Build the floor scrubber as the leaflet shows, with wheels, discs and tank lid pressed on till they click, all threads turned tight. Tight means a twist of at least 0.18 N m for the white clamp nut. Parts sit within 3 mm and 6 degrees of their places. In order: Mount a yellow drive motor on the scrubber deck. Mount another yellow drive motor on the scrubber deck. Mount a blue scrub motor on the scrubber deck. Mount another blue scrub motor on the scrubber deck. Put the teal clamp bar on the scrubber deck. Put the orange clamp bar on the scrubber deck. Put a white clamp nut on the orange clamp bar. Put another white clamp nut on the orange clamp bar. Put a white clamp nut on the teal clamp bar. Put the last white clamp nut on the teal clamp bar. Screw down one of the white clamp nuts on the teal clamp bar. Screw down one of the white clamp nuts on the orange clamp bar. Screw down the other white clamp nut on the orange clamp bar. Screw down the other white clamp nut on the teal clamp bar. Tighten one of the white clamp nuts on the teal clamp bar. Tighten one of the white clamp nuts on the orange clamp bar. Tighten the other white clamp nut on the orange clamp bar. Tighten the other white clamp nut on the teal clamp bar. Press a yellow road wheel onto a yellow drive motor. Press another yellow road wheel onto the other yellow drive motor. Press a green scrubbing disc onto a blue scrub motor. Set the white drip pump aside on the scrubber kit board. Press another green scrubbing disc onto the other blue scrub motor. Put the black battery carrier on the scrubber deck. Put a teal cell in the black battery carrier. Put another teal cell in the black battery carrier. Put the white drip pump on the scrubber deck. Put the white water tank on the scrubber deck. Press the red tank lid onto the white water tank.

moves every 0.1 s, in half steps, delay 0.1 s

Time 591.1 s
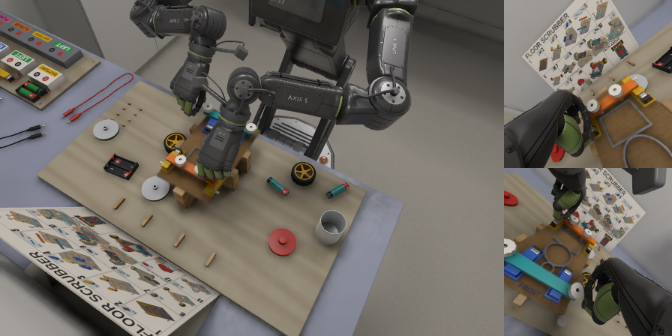C558 R469672405500600500449500414000t517540606i519551608m507544568r490541560l479540554e431652478 L483670358500600500551500586000t517460606i520449608m506456568r490458560l478460554e572632378

R507496495 L497496508
R515494484498498500500 L491496517500498500500
R525494506498496500500i501499499 L476496496500496502500
R537496555e496502510 L455496452
R533498568t502502499i501497498r500500501l500500501e487492516 L461496441
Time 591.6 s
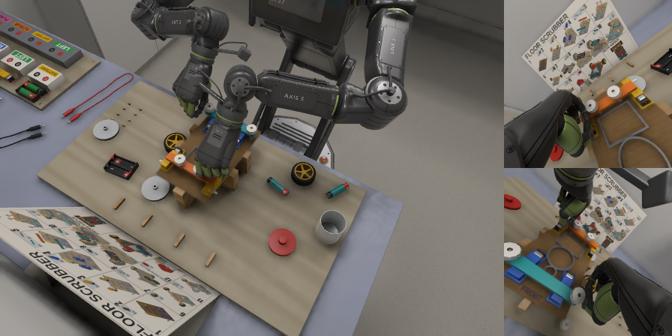C558 R471671404500600499450499413000t516540605i520551608m507544568r490541560l479540554e432653476 L480670358500600500550500587000t517460606i520449607m506456568r490458560l478460554e570632378

R515502543e486486514 L489494470
R488500496t501505498i501490495m500500499r500500499l501500500e487482508 L521496510t502494498i501504498r500500501
R469498454t501508496i501490494m500500497r500501497l500501498 L543496548t502491496i501507496m500500499r500500499l501499499
R473496443 L537500557t502491495i501508495m500500497r500499498l501499498
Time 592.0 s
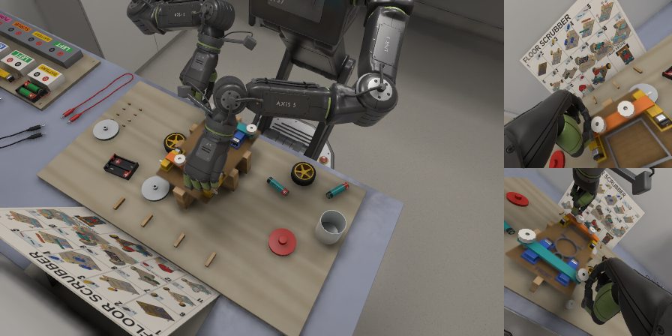C558 R473672412500600499450499413000t517541605i520551607m507544568r490541561l478540555e429650479 L477670352499600500550500587000t517460605i520449607m506456568r490458560l478460554e567631379

R495496459t502509496m500500497r500501497l500501498 L514500539t502491495r500499497
R520498501m500501498l500501498 L482500499500500498500m500500497l500499498
R537500557t502508496i502492495m500501498r500501498 L455498452i502508495m500499498r500499498
R535500571t501503498i501496497m500500497r500501498l500501498 L461496441t502496498i501504498m500500497r500499498l500499498
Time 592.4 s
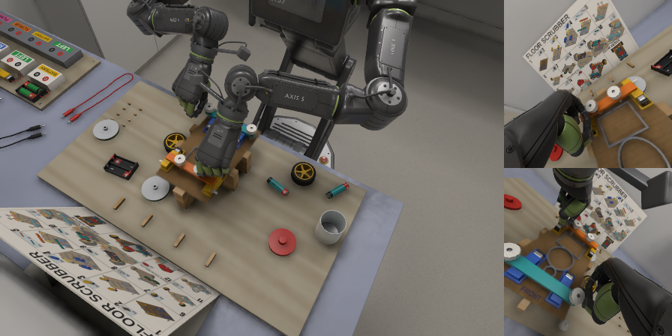C558 R471671404500600499450499413000t517541605i519551608m507544564r490543557l478542552e430649476 L480670358499600500550501587000t516459606i519450607m506456565r490458558l479459552e569633378

R515500543t502501499i501497498m500500499l500500499 L489494468t501499499i500501499m500499498
R487498496t502505497i502494496m500500501r500499501l501499501 L521494510t502495498i501504498m500500502r500501501l500501501e521494493
R467498454t502508496i502492495r500499501l501499501 L543498548t502491495i501507495m500500502
R471498442i500491495m500500501 L535498557i502508495m500500501r500500501l500500501
